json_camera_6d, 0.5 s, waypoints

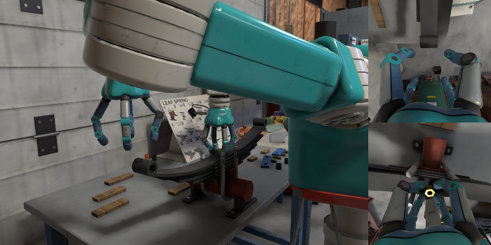R 102 80 814, 3 98 17, 96 -7 25, 26, tips 0 -20 123, 19 0 123, 0 20 123, -20 0 123. L -104 29 531, 4 98 18, 99 -6 12, 77, tips 0 45 123, 45 0 123, 0 -45 123, -45 0 123. Base. Camera 381, -3 -98 -17
{"right": {"position": [0.102, 0.080, 0.814], "rotation": [-0.262, -0.161, 0.952, 0.965, -0.071, 0.253], "gripper": 0.026, "thumb": [0.000, -0.020, 0.123], "index": [0.019, 0.000, 0.123], "middle": [0.000, 0.020, 0.123], "ring": [-0.020, 0.000, 0.123]}, "left": {"position": [-0.104, 0.029, 0.531], "rotation": [-0.133, -0.169, 0.977, 0.990, -0.058, 0.125], "gripper": 0.077, "thumb": [0.000, 0.045, 0.123], "index": [0.045, 0.000, 0.123], "middle": [0.000, -0.045, 0.123], "ring": [-0.045, 0.000, 0.123]}, "base": [0.000, 0.000, 0.000]}

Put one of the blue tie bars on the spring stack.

{"right": {"position": [0.102, 0.081, 0.815], "rotation": [-0.988, 0.001, 0.156, 0.154, -0.176, 0.972], "gripper": 0.026, "thumb": [0.000, -0.020, 0.123], "index": [0.019, 0.000, 0.123], "middle": [0.000, 0.020, 0.123], "ring": [-0.019, 0.000, 0.123]}, "left": {"position": [-0.104, 0.028, 0.531], "rotation": [-0.133, -0.169, 0.977, 0.990, -0.058, 0.125], "gripper": 0.077, "thumb": [0.000, 0.045, 0.123], "index": [0.045, 0.000, 0.123], "middle": [0.000, -0.045, 0.123], "ring": [-0.045, 0.000, 0.123]}, "base": [0.000, 0.000, 0.000]}
